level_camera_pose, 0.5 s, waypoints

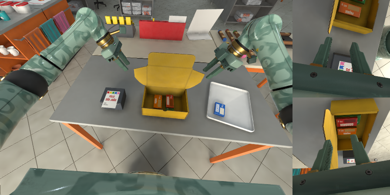R 285 362 407, -42 91 5, 5 7 -100, 36. L -98 357 454, 50 87 -5, -8 -1 -100, 36. Base. Camera 605, 0 81 59, 100 0 0
R571590352458591505505507400036 L476589363550587495492499400036 B500500500

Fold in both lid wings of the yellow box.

R575593360451587505489500401036 L484592369549587494489500401036
